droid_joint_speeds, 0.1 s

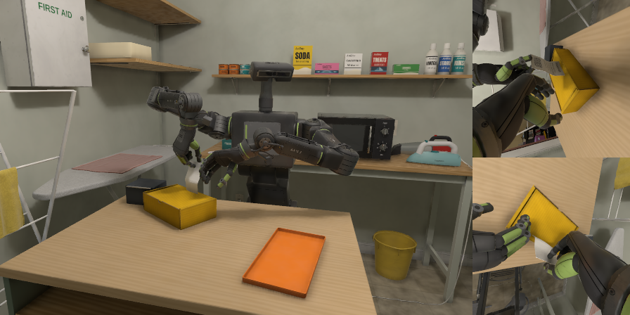R joints 121 37 -110 93 115 -101 85, 420 -182 179, -61 20 -77, 58 -54 -60, 3, tips 15 34 124, 15 60 126, 6 44 74, -10 40 66, -21 39 60. L joints 78 24 -69 95 92 -51 -68, 505 -86 137, 56 -38 -74, 50 86 -7, 47, tips 15 -16 124, 21 -78 126, 4 -78 125, -13 -78 122, -28 -80 109. Torso joints 365. Base. Camera 1465 253 445, -94 -25 -21, -26 96 1

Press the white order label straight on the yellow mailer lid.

[-0.05, -0.04, 0.00, -0.20, -0.05, -0.03, -0.15, 0.97, 0.000, 0.000, 0.000, 0.000, 0.000, 0.000, 0.000, 0.000, 0.000, 0.000, 0.000, 0.000, 0.000, 0.000, 0.000, 0.00, 0.00, 0.00, 0.00, 0.00, 0.00, 0.00, 0.50, 0.000, 0.000, 0.000, 0.000, 0.000, 0.000, 0.000, 0.000, 0.000, 0.000, 0.000, 0.000, 0.000, 0.000, 0.000, 0.000, 0.000, 0.000, 0.00]
